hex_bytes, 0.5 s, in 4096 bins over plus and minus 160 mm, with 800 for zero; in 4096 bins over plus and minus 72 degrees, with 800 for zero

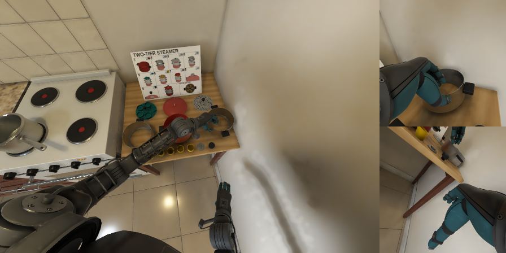R 165 762 -23, 20 98 8, 23 -13 96, 96, tips 15 -12 123, 21 106 124, 4 106 125, -13 107 122. L 135 642 329, 57 82 -3, -53 34 -78, 32, tips 15 -23 125, 21 -70 125, 4 -70 125, -12 -71 122. Base. Head 25 63. Camera 1531, 0 89 45, 100 0 0

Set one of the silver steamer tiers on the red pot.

8008008008008008000008008008008008008008008008008008008007BF82B8648037FF7FAC6A8007BF7FD80082E7FF8018318008018377FF800800800800800
